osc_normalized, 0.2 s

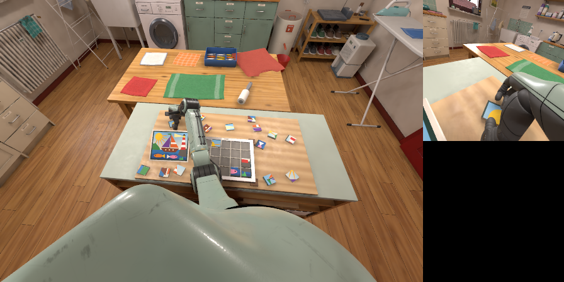R 351 667 26, -32 13 -94, 39 92 0, 28, tips 22 24 128, 22 89 131, 8 52 90, -13 48 79. Base. Head 46 55. Camera 80 52 757, 39 41 -82, 72 -69 0

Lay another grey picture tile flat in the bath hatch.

[-0.004, 0.001, -0.040, 0.000, 0.000, 0.000, 0.54, 0.000, 0.012, 0.000, 0.000, -0.007, -0.006, 0.000, 0.000, 0.000, 0.000, 0.000, 0.000, 0.000, 0.000, 0.000, 0.000, 0.000]
